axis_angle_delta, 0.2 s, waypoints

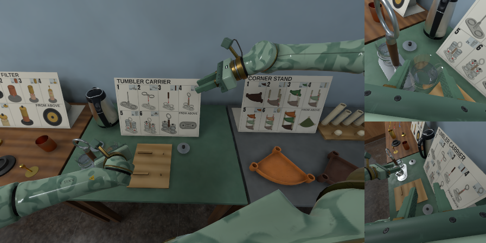R 503 -260 1140, 46 68 -57, 83 -56 0, 33. L 510 104 935, 81 18 -55, 23 -97 2, 57. Base. Camera 111 -30 1464, 61 -25 -75, -38 -92 0

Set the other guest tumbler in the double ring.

right position: 0.0 0.0 0.0
left position: 0.1 1.4 -0.1; rotation: 0.96 0.29 0.01 0.4; gripper: 5.3
base: 0.0 0.0 0.0
